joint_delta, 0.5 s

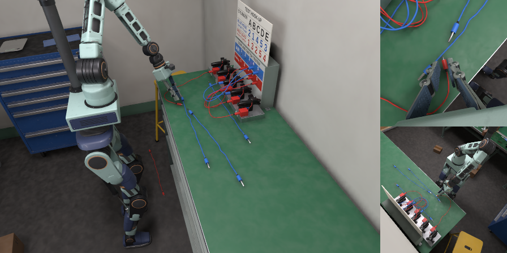R joints -75 38 -45 135 12 8 63, 398 121 923, 35 -24 -91, -58 -81 0, 20. Torso joints 428. Base. Camera 218 -1159 1772, 14 76 -64, 97 -23 -6

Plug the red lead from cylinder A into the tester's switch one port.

R549554563484520458504500
